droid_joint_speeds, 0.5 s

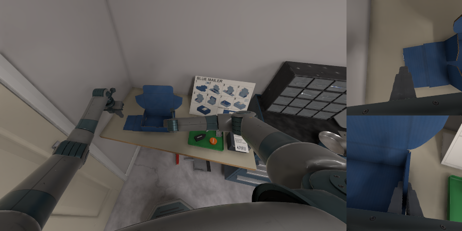R joints 52 25 -91 90 13 -74 97, 686 -141 34, 63 -16 -76, -25 -97 -1, 9. L joints 47 14 -28 57 32 -83 1, 787 232 83, 21 -11 -97, -24 -97 6, 0. Torso joints 924. Base. Head -12 50. Camera 130 -15 795, 63 -13 -77, -21 -98 0

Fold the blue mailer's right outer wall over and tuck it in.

[0.00, 0.00, 0.00, 0.00, 0.00, 0.00, 0.00, 0.97, -0.02, -0.07, -0.02, -0.28, -0.05, 0.29, -0.08, 1.00, 0.000, 0.000, 0.000, 0.000, 0.00, 0.00]
